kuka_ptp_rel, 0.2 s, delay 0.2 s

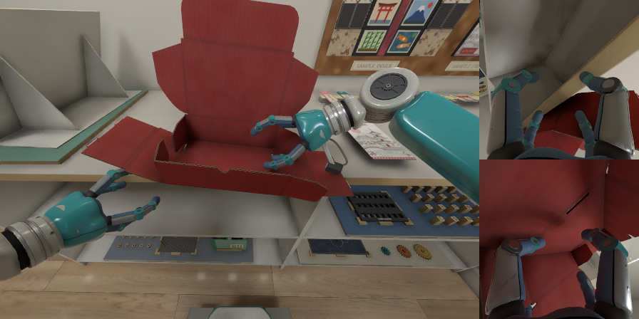R joints 22 18 -21 94 70 -72 -60, 447 -64 841, 10 81 -57, 0 57 82, 75, tips 0 -36 121, 51 0 123, 0 52 123, -58 0 122. L joints 29 62 -91 121 -51 -54 19, 362 217 787, 83 -37 -41, 41 91 1, 82, tips 0 48 123, 48 0 123, 0 -48 123, -48 0 124. Torso joints 464. Base. Head 0 42. Camera 159 0 1064, 74 0 -67, 0 -100 0

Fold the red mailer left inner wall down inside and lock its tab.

R: GRIP(94.4)
L: PTP_REL {A1 3.81, A2 4.29, A3 -1.19, A4 2.42, A5 -0.12, A6 5.17, A7 -2.40}
L: GRIP(98.7)
L: SET_thumb({thumb_x 0.0, thumb_y 5.5, thumb_z 0.0})
L: SET_index({index_x 5.1, index_y 0.0, index_z 0.1})
L: SET_middle({middle_x 0.0, middle_y -5.1, middle_z 0.1})
L: SET_ring({ring_x -6.8, ring_y 0.0, ring_z -1.3})
